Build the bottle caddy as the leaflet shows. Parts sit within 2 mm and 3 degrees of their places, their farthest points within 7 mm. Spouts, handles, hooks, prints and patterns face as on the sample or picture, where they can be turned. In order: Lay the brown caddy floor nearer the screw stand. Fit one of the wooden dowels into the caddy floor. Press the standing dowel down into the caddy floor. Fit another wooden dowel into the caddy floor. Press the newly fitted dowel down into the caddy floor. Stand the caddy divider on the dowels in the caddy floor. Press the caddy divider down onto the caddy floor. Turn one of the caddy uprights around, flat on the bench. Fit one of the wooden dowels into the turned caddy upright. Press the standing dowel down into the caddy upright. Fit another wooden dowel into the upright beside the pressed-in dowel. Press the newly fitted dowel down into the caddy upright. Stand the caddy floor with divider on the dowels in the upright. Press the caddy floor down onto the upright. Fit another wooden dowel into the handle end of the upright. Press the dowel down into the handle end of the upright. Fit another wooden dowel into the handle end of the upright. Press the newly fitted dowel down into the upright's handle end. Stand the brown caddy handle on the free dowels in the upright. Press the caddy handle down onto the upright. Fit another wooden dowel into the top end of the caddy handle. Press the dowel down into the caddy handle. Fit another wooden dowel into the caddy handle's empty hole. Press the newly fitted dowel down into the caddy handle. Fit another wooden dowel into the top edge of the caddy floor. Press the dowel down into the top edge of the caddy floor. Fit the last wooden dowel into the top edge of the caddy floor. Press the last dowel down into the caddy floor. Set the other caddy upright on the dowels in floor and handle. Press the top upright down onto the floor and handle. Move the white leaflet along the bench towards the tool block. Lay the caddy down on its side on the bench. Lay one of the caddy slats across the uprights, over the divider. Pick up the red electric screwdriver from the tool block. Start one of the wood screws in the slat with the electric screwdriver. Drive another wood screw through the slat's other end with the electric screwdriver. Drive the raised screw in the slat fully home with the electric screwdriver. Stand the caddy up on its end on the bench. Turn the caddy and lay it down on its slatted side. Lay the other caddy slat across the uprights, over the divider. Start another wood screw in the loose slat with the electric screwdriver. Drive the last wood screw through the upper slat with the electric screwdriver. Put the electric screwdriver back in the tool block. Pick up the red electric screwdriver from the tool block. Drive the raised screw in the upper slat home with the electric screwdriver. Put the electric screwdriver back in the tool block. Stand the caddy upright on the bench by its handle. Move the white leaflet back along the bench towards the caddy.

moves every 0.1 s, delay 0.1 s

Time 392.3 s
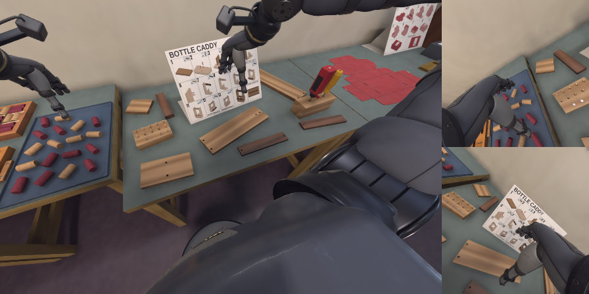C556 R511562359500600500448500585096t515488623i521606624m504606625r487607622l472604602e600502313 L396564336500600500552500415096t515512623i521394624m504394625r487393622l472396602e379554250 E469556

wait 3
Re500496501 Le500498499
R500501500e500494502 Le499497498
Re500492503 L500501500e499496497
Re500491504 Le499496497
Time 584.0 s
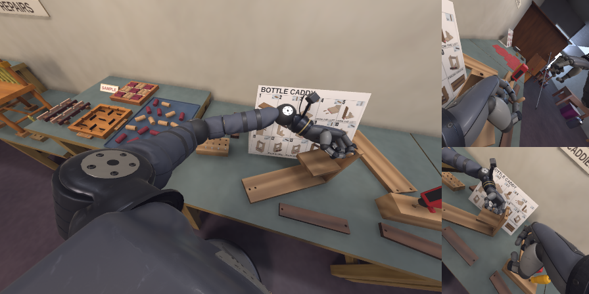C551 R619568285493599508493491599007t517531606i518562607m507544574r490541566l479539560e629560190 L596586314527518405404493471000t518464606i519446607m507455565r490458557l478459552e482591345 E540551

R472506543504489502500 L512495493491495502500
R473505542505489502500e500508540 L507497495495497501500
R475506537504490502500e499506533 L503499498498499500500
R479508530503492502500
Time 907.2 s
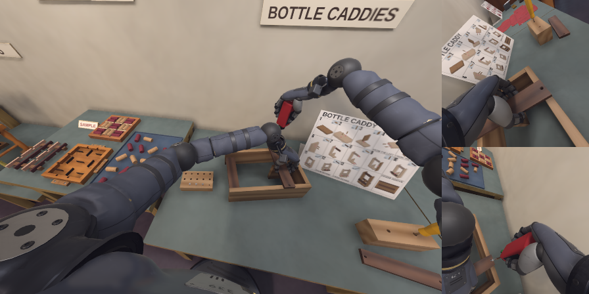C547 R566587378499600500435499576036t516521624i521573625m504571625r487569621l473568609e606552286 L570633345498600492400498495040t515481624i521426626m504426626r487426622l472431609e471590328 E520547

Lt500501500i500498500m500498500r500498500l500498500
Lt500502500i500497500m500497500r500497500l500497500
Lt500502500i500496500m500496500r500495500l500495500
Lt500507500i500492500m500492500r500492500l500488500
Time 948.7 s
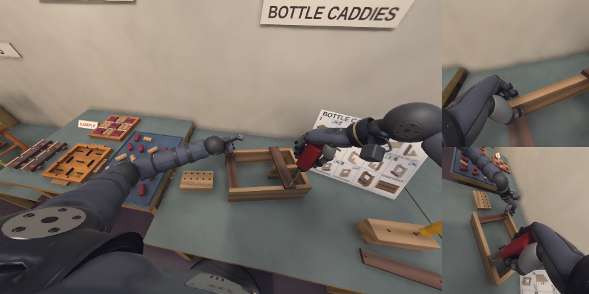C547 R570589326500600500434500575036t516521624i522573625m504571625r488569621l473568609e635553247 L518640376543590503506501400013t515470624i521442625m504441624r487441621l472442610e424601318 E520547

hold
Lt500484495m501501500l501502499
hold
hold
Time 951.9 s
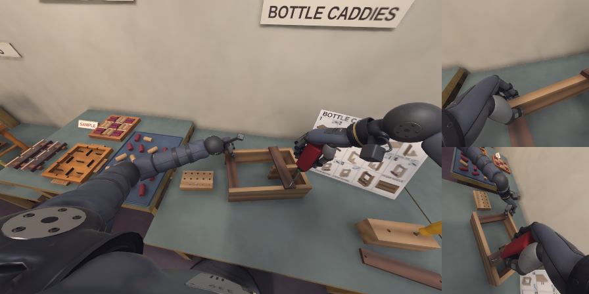C547 R570589326500600500434500575036t516521624i522573625m504571625r488569621l473568609e635553247 L518640376543590503506501400014t515470624i521442625m504440625r487441621l472442609e424601318 E520547

hold
hold
Lt501484495i499507497m500502499l502502499
hold
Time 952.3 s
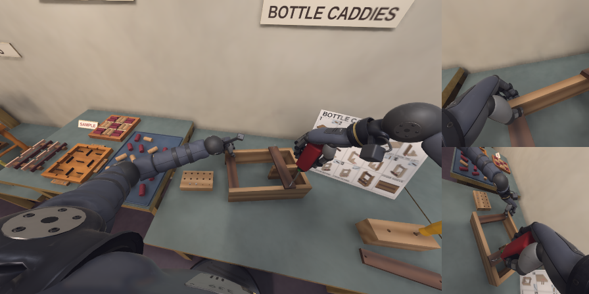C547 R570589326500600500434500575036t516521624i522573625m504571625r488569621l473568609e635553247 L518640376543590503506501400014t515470624i521442625m504440625r487441621l472442609e424601318 E520547

hold
hold
hold
hold
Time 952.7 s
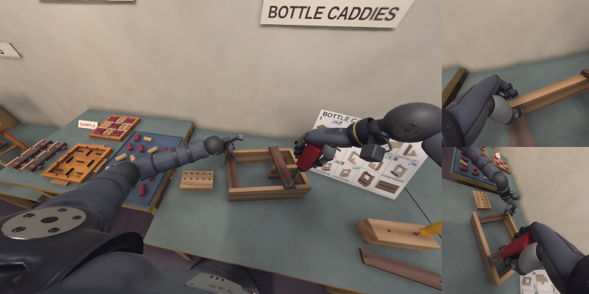C547 R570589326500600500434500575036t516521624i522573625m504571625r488569621l473568609e635553247 L518640376543590503506501400013t515470624i521442625m504440625r487441621l472442609e424601318 E520547

hold
hold
Ll501501500
hold
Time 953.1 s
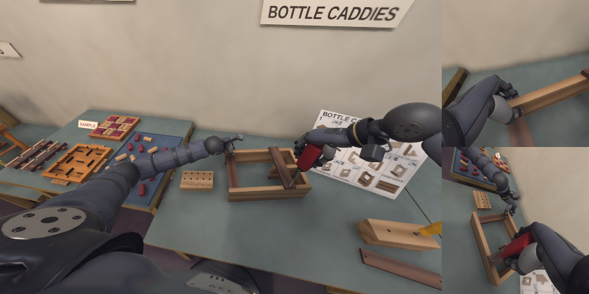C547 R570589326500600500434500575036t516521624i522573625m504571625r488569621l473568609e635553247 L518640376543590503506501400013t515470624i521442625m504440625r487441621l472442609e424601318 E520547

hold
hold
hold
R501501500
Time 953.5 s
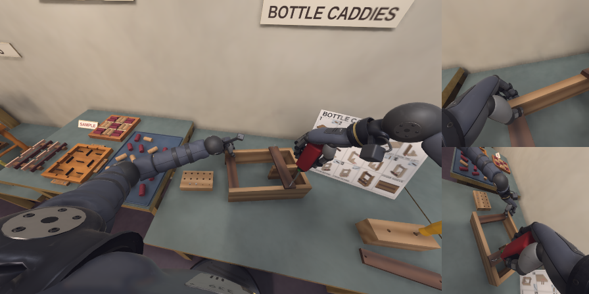C547 R570589326500600500434500575036t516521624i522573625m504571625r488569621l473568609e635553247 L518640376543590503506501400013t515470624i521442625m504440625r487441621l472442609e424601318 E520547

R502501500
R502501500
R502501500
R500501500
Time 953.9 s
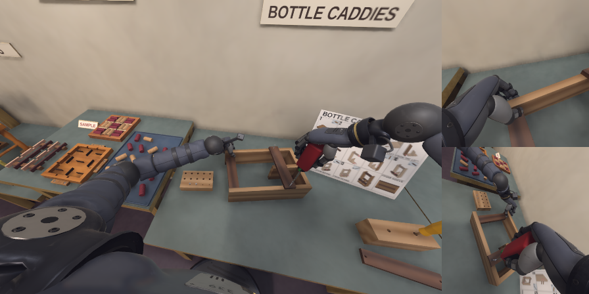C547 R570589326500600500434500575036t516521624i522573625m504571625r488569621l473568609e635553246 L518640376543590503506501400013t515470624i521442625m504440625r487441621l472442609e424601318 E520547

R499501500
hold
hold
hold
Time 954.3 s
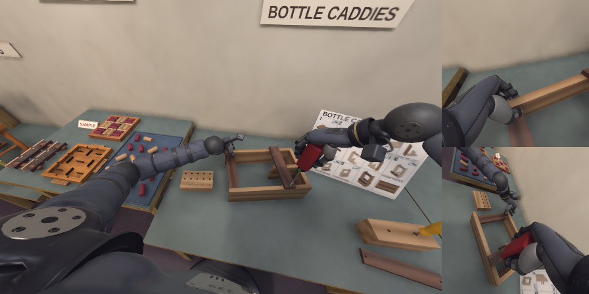C547 R570589326500600500434500575036t516521624i522573625m504571625r488569621l473568609e635553247 L518640376543590503506501400013t515470624i521442625m504440625r487441621l472442609e424601318 E520547

hold
hold
hold
hold
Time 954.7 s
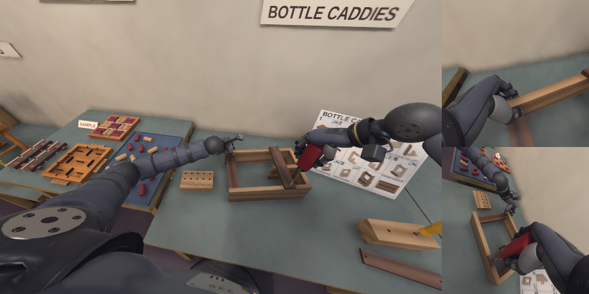C547 R570589326500600500434500575036t516521624i522573625m504571625r488569621l473568609e635553247 L518640376543590503506501400013t515470624i521442625m504440625r487441621l472442609e424601318 E520547

hold
hold
hold
hold
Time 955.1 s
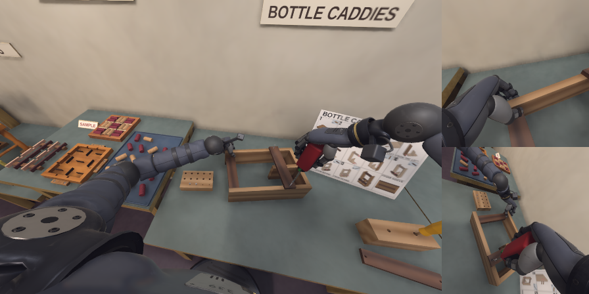C547 R570589326500600500434500575036t516521624i522573625m504571625r488569621l473568609e635553247 L518640376543590503506501400013t515470624i521442625m504440625r487441621l472442609e424601318 E520547

hold
hold
R500502500
R500504500
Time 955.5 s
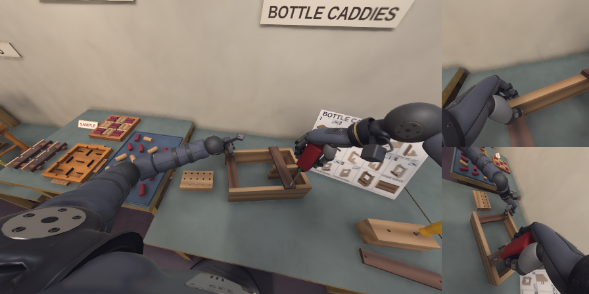C547 R570589326500600500434500575036t516521624i522573625m504571625r488569621l473568609e635553247 L518640376543590503506501400013t515470624i521442625m504440625r487441621l472442609e424601318 E520547

R500506500
R500507500e500498500
hold
R501506500
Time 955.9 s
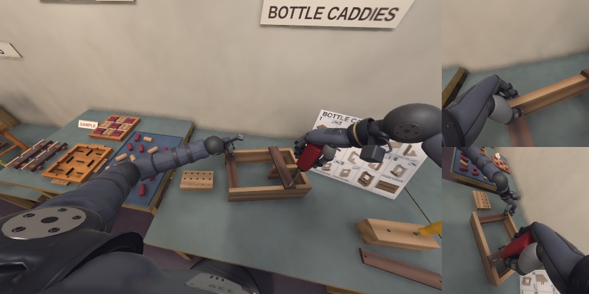C547 R570590326500600500434500575036t516521624i522573625m504571625r488569621l473568609e635552247 L518640377543590503506501400013t515469624i521441625m504440625r487441621l472442609e424601319 E520547

Rt502535488i498478494m501490497r500496499
hold
hold
hold
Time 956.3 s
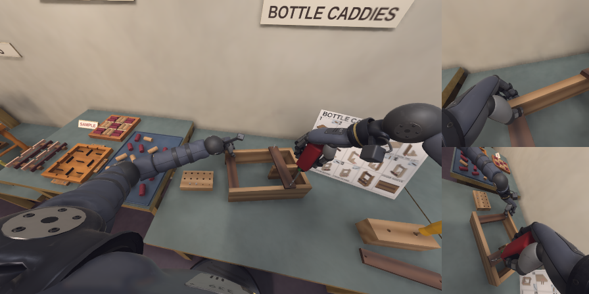C547 R570589326500600500434500575036t516521624i521573625m504571625r487569621l473568609e635552247 L518640377543590503506501400014t515470624i521441625m504440625r487441621l472442609e424601319 E520547

Li500507498m499502500r501503499l500502499
hold
hold
hold
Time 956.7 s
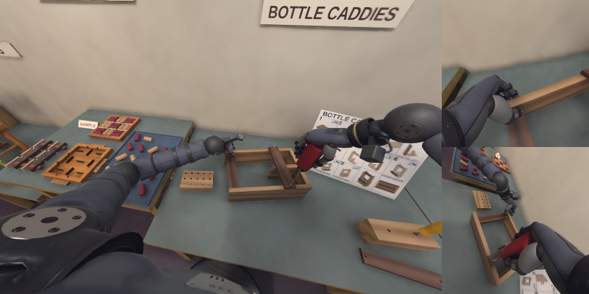C547 R570589326500600500434500575036t516521624i521573625m504571625r487569621l473568609e635552247 L518640377543590503506501400014t515470624i521441625m503440625r488441621l471442609e424601319 E520547

hold
R501504500
R501503500
R500502501
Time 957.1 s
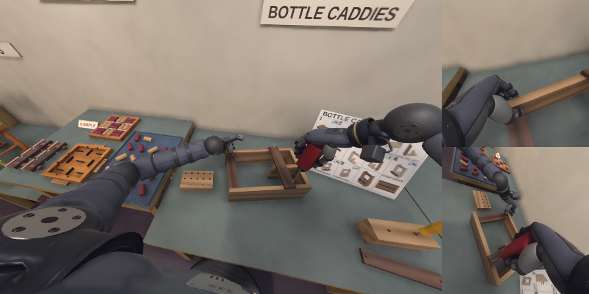C547 R570589326500600500434500575036t516521624i521573625m504571625r487569621l473568609e635552247 L518640377543590503506501400013t515470624i521441625m503440625r488441621l471442609e424601319 E520547

R500501501
R500500500
hold
hold
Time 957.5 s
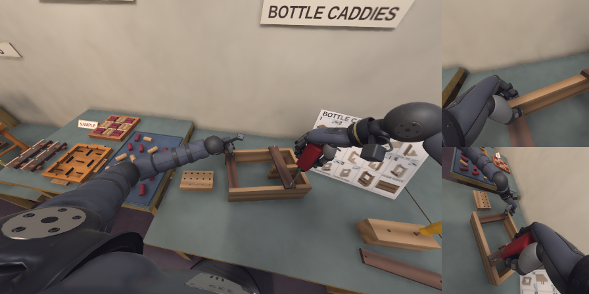C547 R570589326500600500434500575036t516521624i521573625m504571625r487569621l473568609e635552246 L518640376543590503506501400013t515470624i521442625m503441625r488441621l471442609e424601318 E520547

hold
hold
R499501500 Li500506498r500503499l502501500
R497501500
R495501500
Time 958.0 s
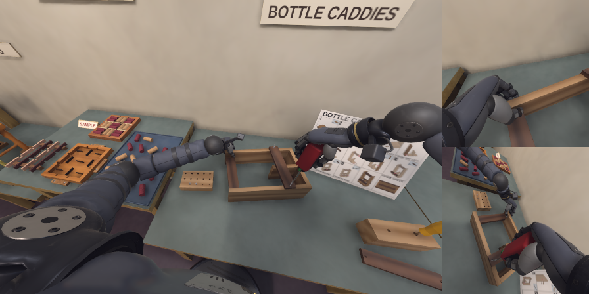C547 R570589326500600500434500575036t516521624i521573625m504571625r487569621l473568609e635552247 L518640376543590503506501400013t515470624i521441625m503441625r488441621l472442609e424601318 E520547

R495500500
R495500500
R496500500
hold
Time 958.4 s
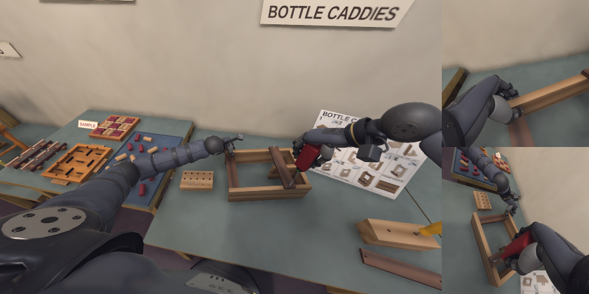C547 R568589325501600499434501575036t515521624i521573625m504571625r487569621l473568609e634552248 L518640376543590503506501400013t515470624i521441625m503441625r488441621l472442609e424601318 E520547

R500500500
R501500500
hold
hold
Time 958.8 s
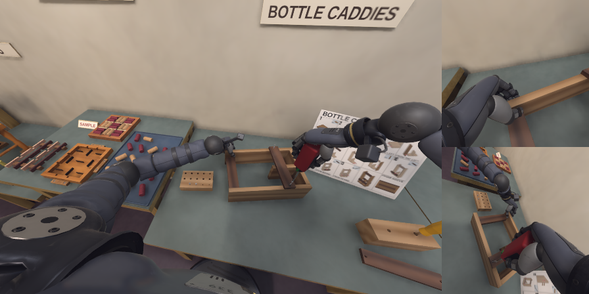C547 R568589325501600499434501575036t515521624i521573625m504571625r487569621l473568609e634552248 L518640376543590503506501400013t515470624i521441625m503441625r488441621l472442609e424601318 E520547

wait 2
R501501501
R502502501
R503504500t501535488r501496500 Lm501503498l500501500
R504505500
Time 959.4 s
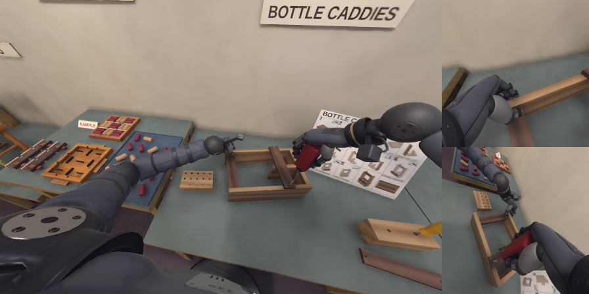C547 R569589326500600500434500575036t516521624i521573625m504571625r487569621l473568609e635552247 L518640376543590503506501400013t515470624i521441625m504441625r488441621l472442609e424601318 E520547

R504506501
R504507501 Ll501502499
hold
R502506500
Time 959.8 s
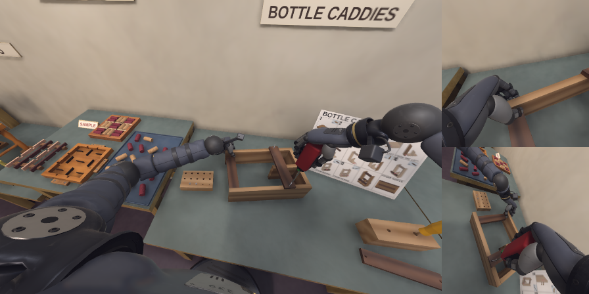C547 R570589326500600500434500575036t516521624i521573625m504571625r488570622l473568609e635553247 L518640377543590503506501400013t515470624i521441625m504441625r488441621l472442609e424601319 E520547

hold
hold
hold
hold
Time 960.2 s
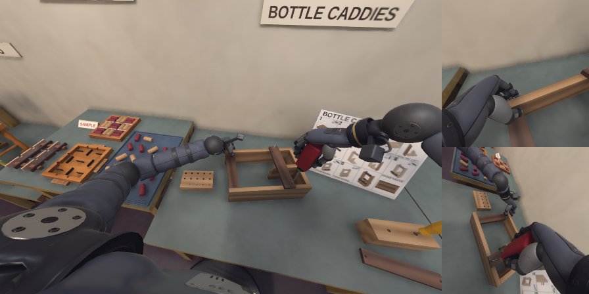C547 R570589326500600500434500575036t516521624i521573625m504571625r488570622l473568609e635553247 L518640377543590503506501400013t515470624i521441625m504441625r488441621l472442609e424601319 E520547

hold
hold
hold
R502505500
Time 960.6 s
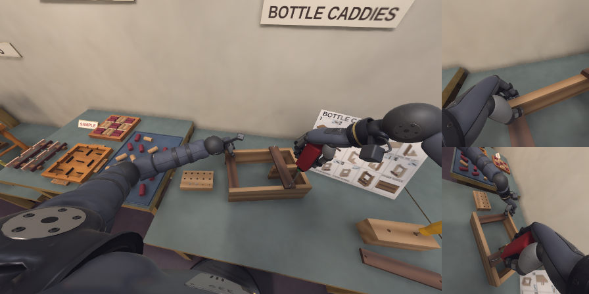C547 R570589326500600500434500575036t516521624i521573625m504571625r488570622l473568609e635553247 L518640377543590503506501400013t515470624i521441625m504441625r488441621l472442609e424601319 E520547

R502503500
R501502500
R501501500
hold
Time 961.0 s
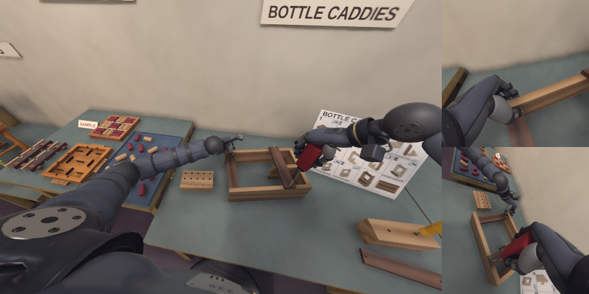C547 R570589326500600500434500575036t515521624i521573625m504572625r488570622l473568609e635553247 L518640376543590503506501400013t515470624i521441625m504441624r488441621l472442609e424601318 E520547

hold
hold
hold
hold
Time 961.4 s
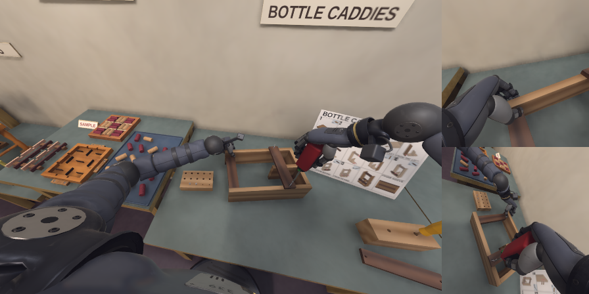C547 R570589326500600500434500575036t515521624i521573625m504572625r488570622l473568609e635553247 L518640376543590503506501400013t515470624i521441625m504441624r488441621l472442609e424601318 E520547

hold
hold
hold
hold
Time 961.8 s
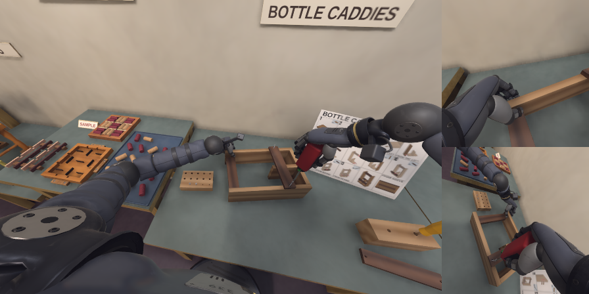C547 R570589326500600500434500575036t515521624i521573625m504572625r488570622l473568609e635553247 L518640376543590503506501400013t515470624i521441625m504441624r488441621l472442609e424601318 E520547

hold
hold
hold
hold
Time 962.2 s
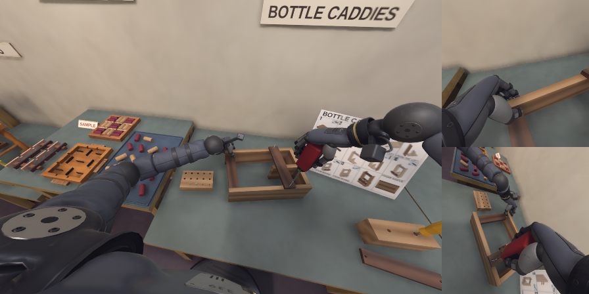C547 R570589326500600500434500575036t515521624i521573625m504572625r488570622l473568609e635553247 L518640376543590503506501400013t515470624i521441625m504441624r488441621l472442609e424601318 E520547

Rr500495499
hold
hold
Lt502484495m500502499l502501500
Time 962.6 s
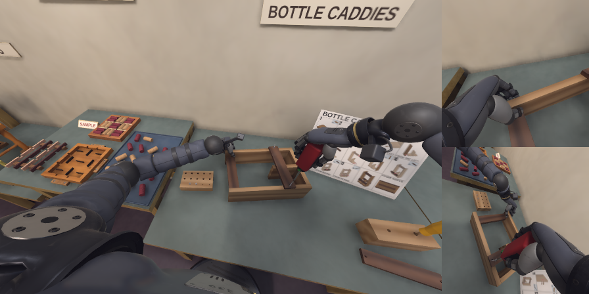C547 R570589326500600500434500575036t515521624i521573625m504572625r488569622l473568609e635553247 L518640376543590503506501400013t515470624i521441625m504441624r488441621l472442609e424601318 E520547

hold
hold
hold
hold
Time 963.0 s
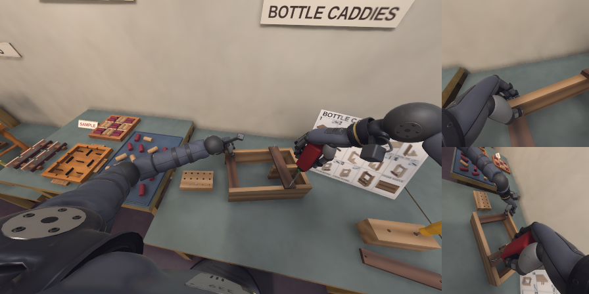C547 R570589326500600500434500575036t515521624i521573625m504572625r488569622l473568609e635553247 L518640376543590503506501400014t516470624i521441625m504440625r488441621l473442609e424601318 E520547

hold
hold
hold
hold
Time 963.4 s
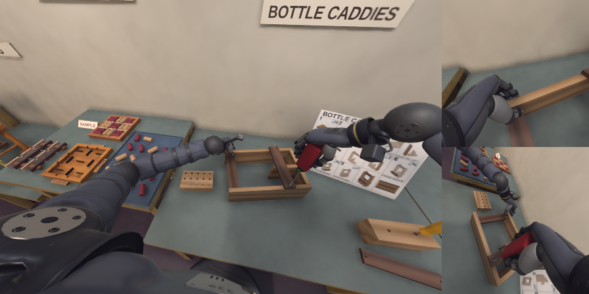C547 R570589326500600500434500575036t515521624i521573625m504572625r488569622l473568609e635553247 L518640376543590503506501400014t516470624i521441625m504440625r488441621l473442609e424601318 E520547

hold
hold
hold
hold
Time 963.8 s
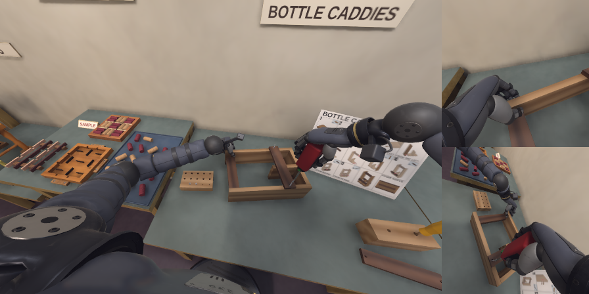C547 R570589326500600500434500575036t515521624i521573625m504572625r488569622l473568609e635553247 L518640376543590503506501400014t516470624i521441625m504440625r488441621l473442609e424601318 E520547

hold
hold
Ll500501500
hold
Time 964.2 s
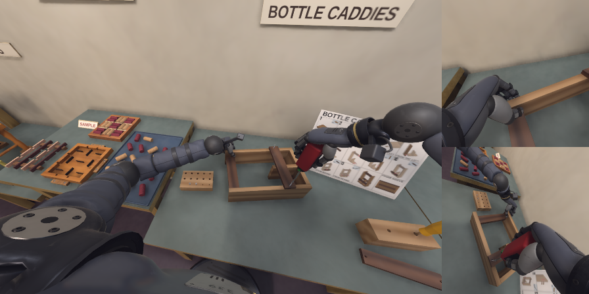C547 R570589326500600500434500575036t515521624i521573625m504572625r488569622l473568609e635553247 L518640376543590503506501400014t516470624i521441625m504440625r488441621l473441609e424601318 E520547

hold
hold
hold
hold
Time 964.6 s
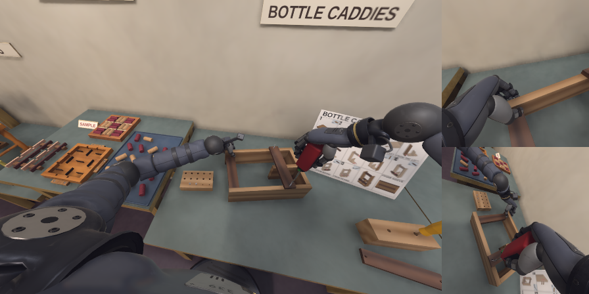C547 R570589326500600500434500575036t515521624i521573625m504572625r488569622l473568609e635553247 L518640376543590503506501400014t516470624i521441625m504440625r488441621l472442610e424601318 E520547

hold
hold
hold
hold
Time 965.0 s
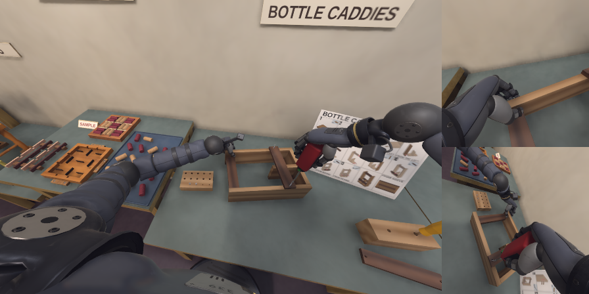C547 R570589326500600500434500575036t515521624i521573625m504572625r488569622l473568609e635553247 L518640376543590503506501400014t515470624i521441625m504440625r488441621l472442610e424601318 E520547

hold
Ll501502499
hold
hold
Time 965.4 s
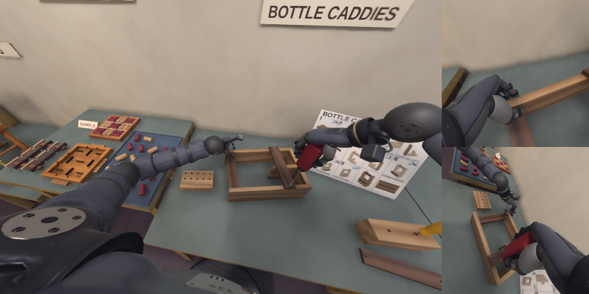C547 R570589326500600500434500575036t515521624i521573625m504572625r488569622l473568609e635553247 L518640376543590503506501400014t515470624i521441625m504440625r488441621l472442609e424601318 E520547

hold
hold
hold
hold
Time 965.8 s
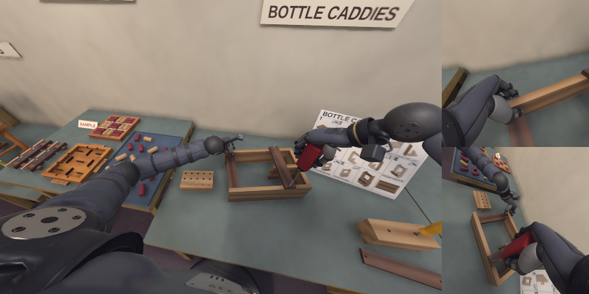C547 R570589326500600500434500575036t515521624i521573625m504572625r488569622l473568609e635553247 L518640376543590503506501400014t516470624i521441625m504440625r488441621l472442609e424601318 E520547

hold
hold
hold
hold
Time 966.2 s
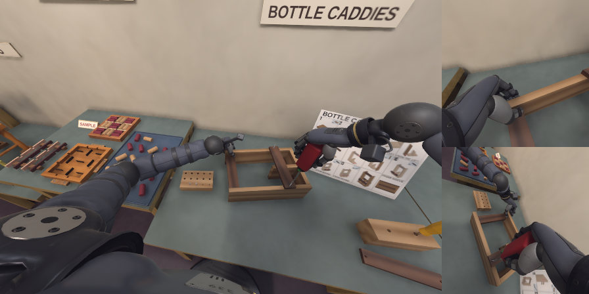C547 R570589326500600500434500575036t515521624i521573625m504572625r488569622l473568609e635553247 L518640376543590503506501400014t516470624i521441625m504440625r488441621l472442609e424601318 E520547

hold
hold
hold
hold
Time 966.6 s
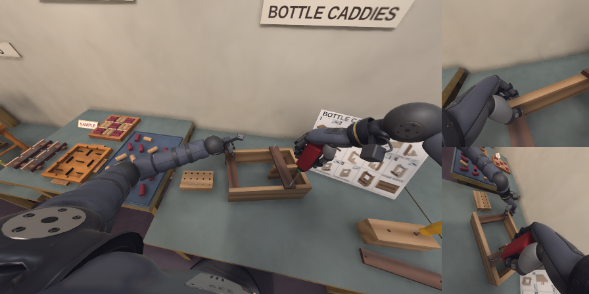C547 R570589326500600500434500575036t515521624i521573625m504572625r488569622l473568609e635553247 L518640376543590503506501400014t516470624i521441625m504440625r488441621l472442609e424601318 E520547

hold
hold
hold
hold
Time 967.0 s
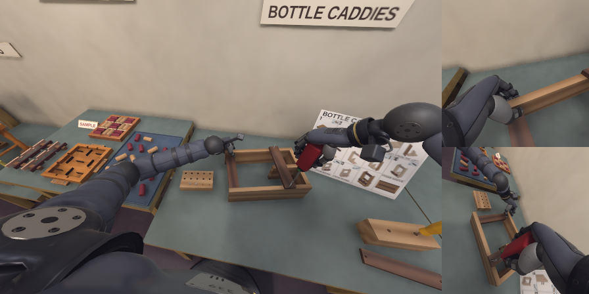C547 R570589326500600500434500575036t515521624i521573625m504572625r488569622l473568609e635553247 L518640376543590503506501400014t516470624i521441625m504440625r488441621l472442609e424601318 E520547

hold
hold
R502501500
R503501501
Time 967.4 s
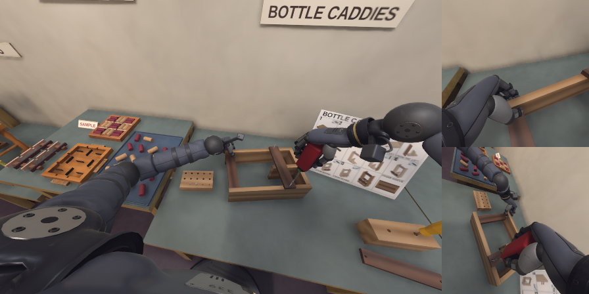C547 R570589326500600500434500575036t516521624i521573625m504572625r488569622l473568609e635553247 L518640376543590503506501400014t516470624i521441625m504440625r488441621l472442609e424601318 E520547

R503501501
R503501500
R501501499
R499501500
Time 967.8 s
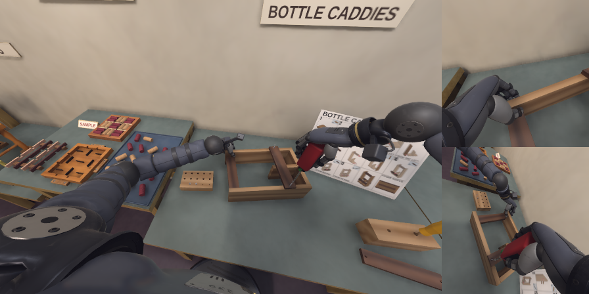C547 R571589326500600500434500575036t516521624i521573625m504572625r488569622l473568609e635553246 L518640376543590503506501400014t516470624i521441625m504440625r488441621l472442609e424601318 E520547

R499501500
hold
hold
hold
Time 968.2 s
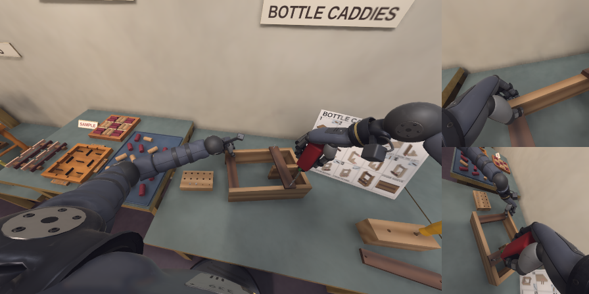C547 R570589326500600500434500575036t515521624i521573625m504572625r488569622l473568609e635553246 L518640376543590503506501400014t516470624i521441625m504440625r488441621l472442609e424601318 E520547

hold
hold
Lt501484495m500502500r500504498l502501500
hold
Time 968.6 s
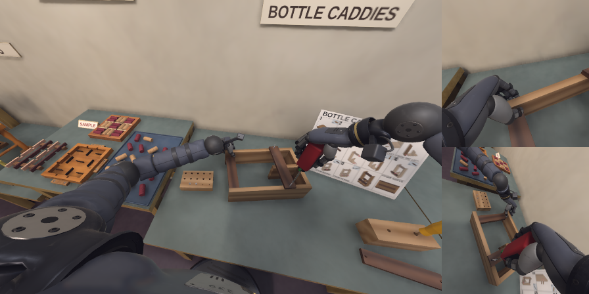C547 R570589326500600500434500575036t515521624i521573625m504572625r488569622l473568609e635553246 L518640376543590503506501400014t515470624i521441625m504440625r487441621l472442609e424601318 E520547

hold
hold
hold
hold
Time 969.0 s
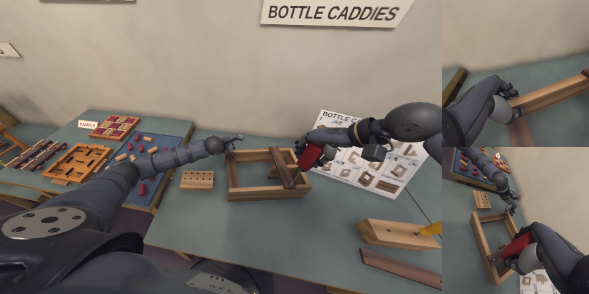C547 R570589326500600500434500575036t515521624i521573625m504572625r488569622l473568609e635553246 L518640376543590503506501400014t515470624i521441625m504440625r487441621l473442609e424601318 E520547

Rt500535488i501478494m500491498r500494498
Lm500502499r501503499l500501500
R500502500
R500504500
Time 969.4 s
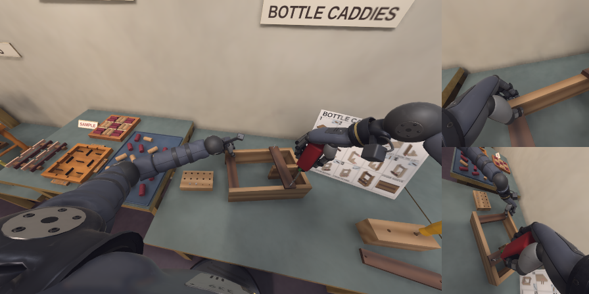C547 R570589326500600500434500575036t515521624i523573626m504572625r487570621l473568609e635553246 L518640376543590503506501400013t515470624i521441625m504440625r488441621l472442610e424601318 E520547

R500506500
R500507500
R500507500
R500506500t501535488i498479494m500490497r500495499
